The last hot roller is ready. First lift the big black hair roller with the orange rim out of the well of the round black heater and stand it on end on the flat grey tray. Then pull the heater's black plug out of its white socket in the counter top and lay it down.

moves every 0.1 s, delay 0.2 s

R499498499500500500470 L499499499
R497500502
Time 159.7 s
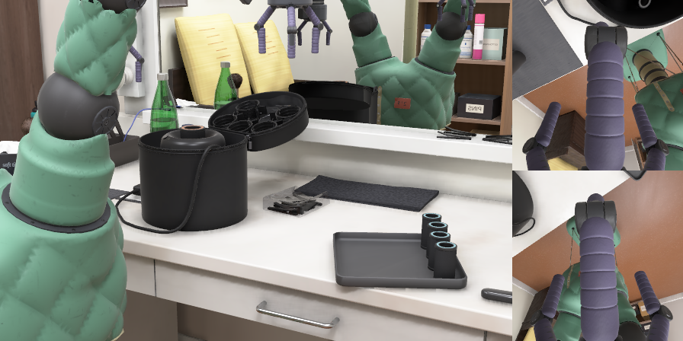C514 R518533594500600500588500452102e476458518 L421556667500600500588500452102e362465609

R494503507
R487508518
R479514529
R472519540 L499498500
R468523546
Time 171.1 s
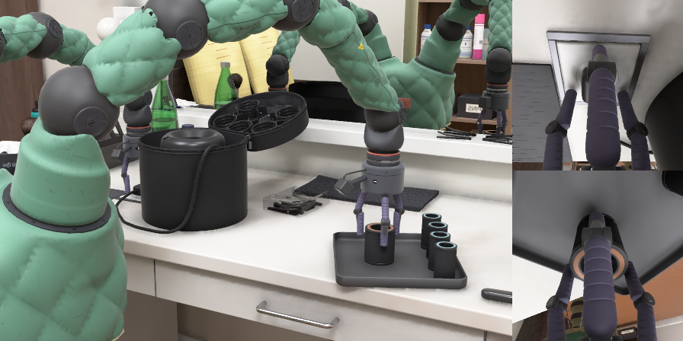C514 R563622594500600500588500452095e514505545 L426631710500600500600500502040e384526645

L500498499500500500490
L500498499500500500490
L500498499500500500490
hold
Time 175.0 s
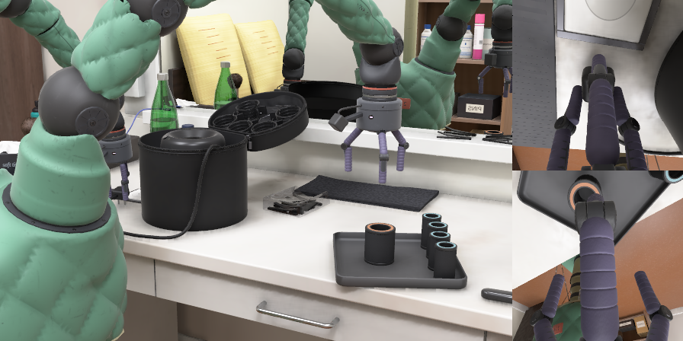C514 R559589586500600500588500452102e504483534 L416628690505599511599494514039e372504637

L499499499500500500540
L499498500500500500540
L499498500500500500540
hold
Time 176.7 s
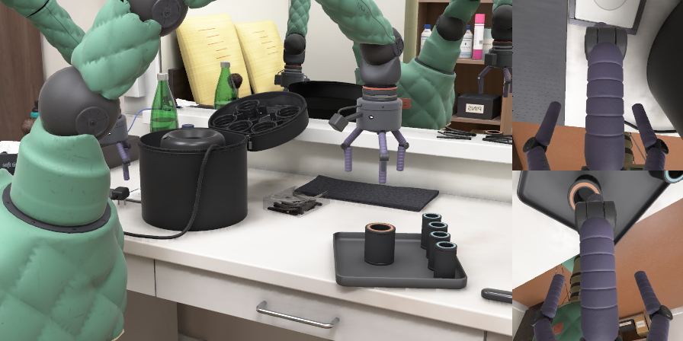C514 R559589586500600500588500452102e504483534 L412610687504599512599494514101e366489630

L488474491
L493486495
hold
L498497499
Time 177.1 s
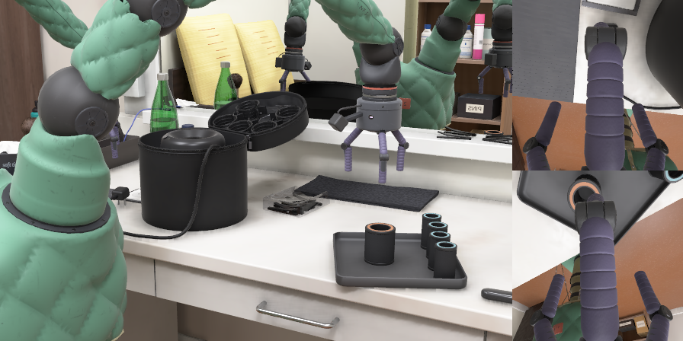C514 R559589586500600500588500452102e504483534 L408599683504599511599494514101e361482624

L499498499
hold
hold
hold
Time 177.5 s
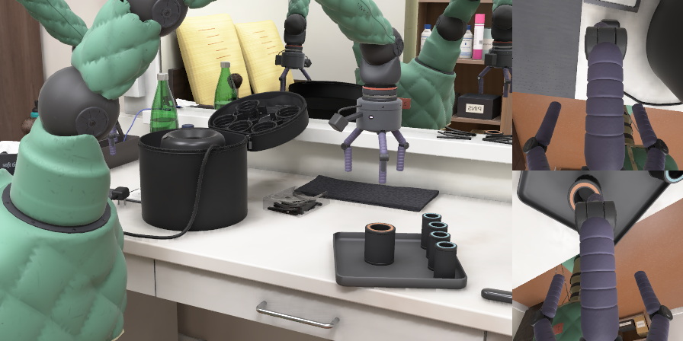C514 R559589586500600500588500452102e504483534 L407598683504599511599494514101e361482624

hold
hold
hold
hold
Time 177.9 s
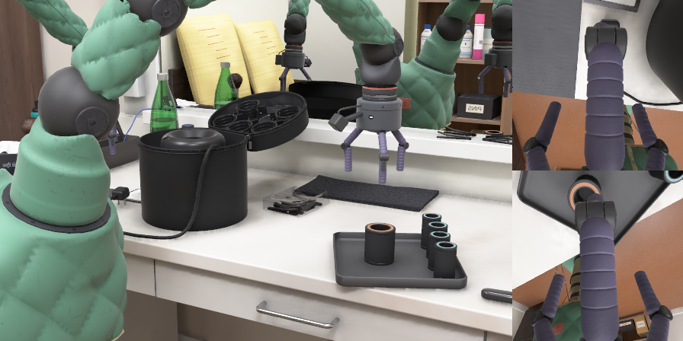C514 R559589586500600500588500452102e504483534 L407598683504599511599494514101e361482624

hold
hold
hold
hold
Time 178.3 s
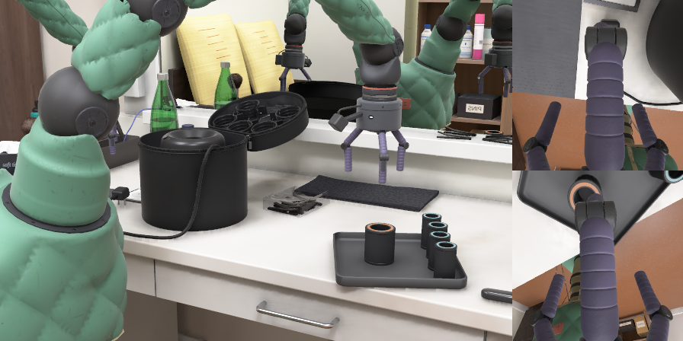C514 R559589586500600500588500452102e504483534 L407598683504599511599494514101e361482624

done
